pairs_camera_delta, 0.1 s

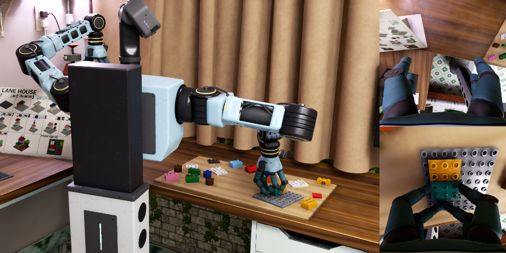R 277 225 1715, 3 96 30, 69 19 -69, 41, tips 19 -25 129, 19 32 130, -19 6 125, -19 -5 125. L -378 -198 1987, -1 96 27, 94 10 -32, 112, tips 19 66 131, 19 -66 131, -19 -66 131, -19 66 131. Base. Camera 1453, 1 -96 -27

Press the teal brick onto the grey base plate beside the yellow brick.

R: position x=+0 y=+6 z=+0 rotation rx=-0.7 ry=-0.3 rz=+1.6 grip=-15 thumb thumb_x=+0 thumb_y=+17 thumb_z=-5 index index_x=+0 index_y=-32 index_z=-9 middle middle_x=+0 middle_y=-9 middle_z=-5 ring ring_x=+0 ring_y=+9 ring_z=-5 | L: position x=+2 y=+0 z=+1 rotation rx=+0.0 ry=+0.0 rz=+0.1 | base forward=+0 left=+0 turn_left=+0.0
